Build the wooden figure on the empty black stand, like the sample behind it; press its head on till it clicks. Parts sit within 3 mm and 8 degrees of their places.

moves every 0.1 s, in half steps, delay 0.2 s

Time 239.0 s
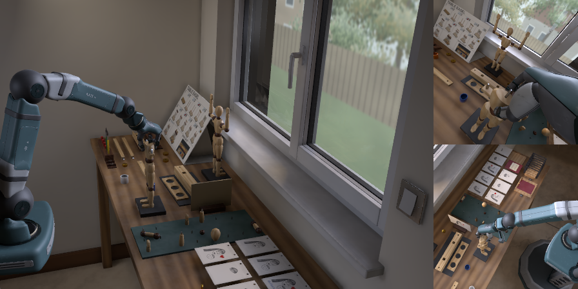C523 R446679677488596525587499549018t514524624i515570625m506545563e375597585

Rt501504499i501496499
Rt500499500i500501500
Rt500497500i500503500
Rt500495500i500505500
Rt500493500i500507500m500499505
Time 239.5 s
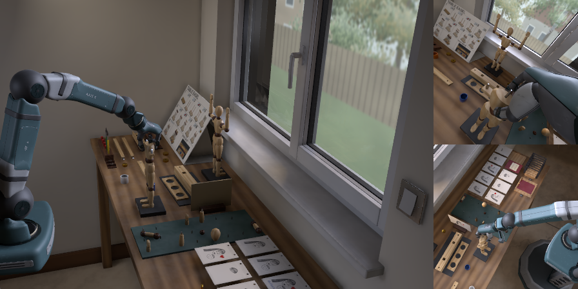C523 R446679677488596524587499549021t515522624i515572625m506545563e375597585

Ri500504500m500498507
Rm500498507
Rm500500506
Rt501500500m500501505
hold
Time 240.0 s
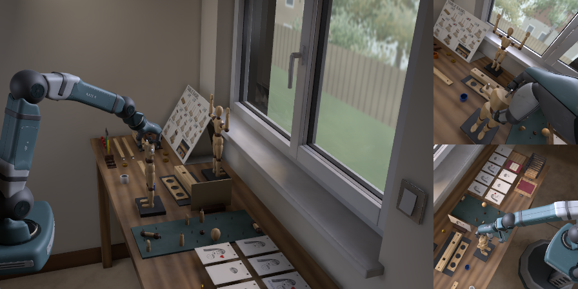C523 R446679677488596524587499549030t514516624i515578625m506542570e375597585

hold
R514496473500506500500t500510500i500495500
R528500446500512500500
R538522430497512500500t500504500i500495500
R541550427496512498500t500503500i500495500
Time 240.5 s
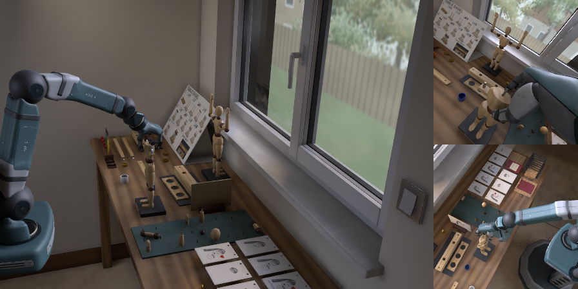C523 R447679675488596525588499547028t515517624i515577625m506543574e374597584

R544566427495512497500t500502500i500495500
R544568424495512497500
R544568424495512497500t501515496i502485496m500500498
R545570426495512497500t501505499i501494499m500500499
R549568428495512497500t501513496i502486496m500500498
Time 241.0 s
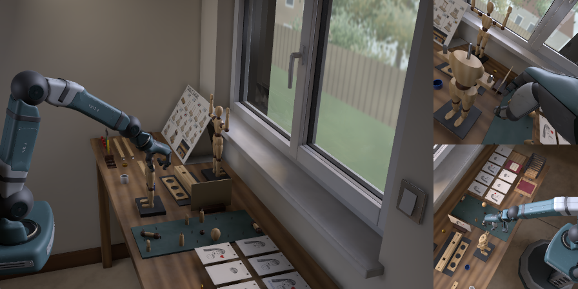C523 R458693655492597523593499536016t515525624i515569625m506543574e377597582

R553568432494512499500t499493502i499507502m500500502
R561570439494512499500t499492502m500500502
R567570446495510497500
R574568454495508497500
R579566463496508498500
